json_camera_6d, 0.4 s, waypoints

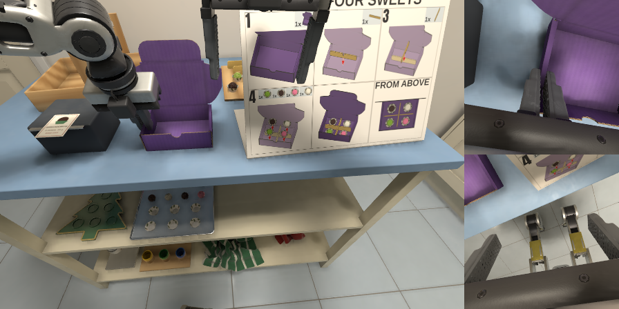R 36 -117 281, 0 70 71, 99 8 -8, 110. L -192 -68 444, -3 45 89, 100 -6 6, 6. Base. Camera 315, 0 -70 -71
{"right": {"position": [0.036, -0.117, 0.281], "rotation": [0.108, -0.706, 0.700, 0.994, 0.077, -0.076], "gripper": 0.110}, "left": {"position": [-0.192, -0.068, 0.444], "rotation": [-0.077, -0.892, 0.446, 0.997, -0.057, 0.058], "gripper": 0.006}, "base": [0.000, 0.000, 0.000]}

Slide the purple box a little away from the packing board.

{"right": {"position": [0.036, -0.117, 0.281], "rotation": [0.108, -0.706, 0.700, 0.994, 0.077, -0.076], "gripper": 0.110}, "left": {"position": [-0.212, -0.045, 0.422], "rotation": [-0.076, -0.892, 0.446, 0.997, -0.056, 0.058], "gripper": 0.006}, "base": [0.000, 0.000, 0.000]}
